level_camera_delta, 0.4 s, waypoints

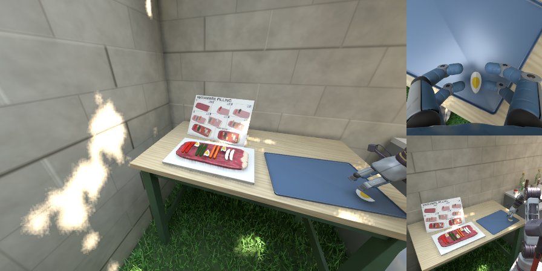R 611 403 383, -10 93 34, 97 1 24, 35, tips 18 -26 130, 18 25 131, -18 25 131, -18 -25 131. Base. Camera 460, 0 46 89, 100 0 0

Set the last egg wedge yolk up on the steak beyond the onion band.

R503543500500504500501t500500500i500500500m500499500r500501500 B500500500
